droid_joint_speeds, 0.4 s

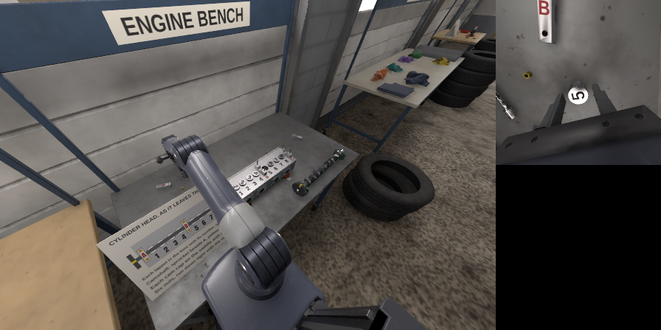R joints 1 78 35 0 67 -91, 710 -11 31, 0 0 -100, 100 0 0, 51. Torso joints 574. Base. Head -40 48. Camera 2 102 778, 51 -43 -74, -65 -76 0

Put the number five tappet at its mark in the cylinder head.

[0.00, 0.01, -0.02, 0.00, 0.01, 0.00, 0.90, 0.000, 0.000, 0.000, 0.000, 0.00, 0.00]
